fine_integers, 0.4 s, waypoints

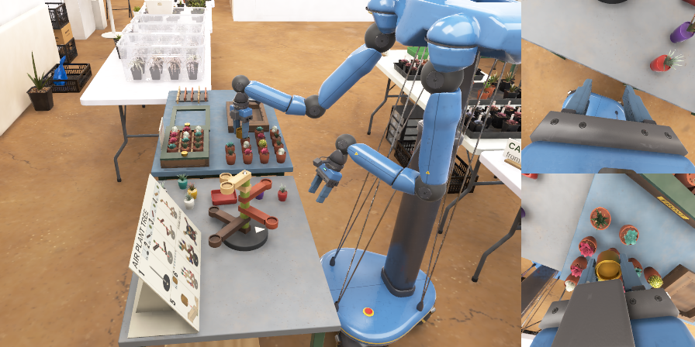R 583 -366 168, 0 1 -100, 58 -81 -1, 42. L 346 33 91, 42 7 -90, 17 -98 0, 57. Base. Camera 790 1258 989, -15 -83 -53, -99 17 2
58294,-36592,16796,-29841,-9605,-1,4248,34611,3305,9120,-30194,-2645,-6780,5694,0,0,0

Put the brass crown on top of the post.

60195,-29182,18050,-26963,-15979,-7,2983,34647,3363,9098,-30204,-2648,-6773,5694,12,10,0
